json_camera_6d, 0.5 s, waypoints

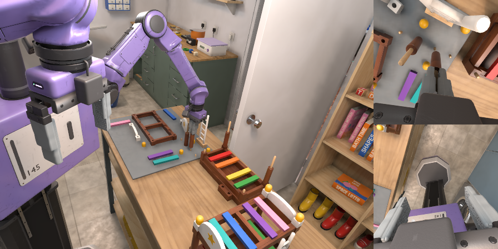R -174 20 400, -10 84 54, -43 45 -78, 94. L 30 30 1173, -9 84 54, 72 43 -55, 7. Base. Camera 793, 10 -84 -54
{"right": {"position": [-0.174, 0.020, 0.400], "rotation": [0.897, 0.308, -0.318, -0.432, 0.452, -0.780], "gripper": 0.094}, "left": {"position": [0.030, 0.030, 1.173], "rotation": [0.690, -0.336, 0.640, 0.717, 0.434, -0.545], "gripper": 0.007}, "base": [0.000, 0.000, 0.000]}

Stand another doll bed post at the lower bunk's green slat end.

{"right": {"position": [-0.174, 0.020, 0.399], "rotation": [0.897, 0.308, -0.318, -0.432, 0.453, -0.780], "gripper": 0.094}, "left": {"position": [0.055, 0.059, 1.068], "rotation": [0.747, -0.297, 0.595, 0.658, 0.460, -0.597], "gripper": 0.000}, "base": [0.000, 0.000, 0.000]}
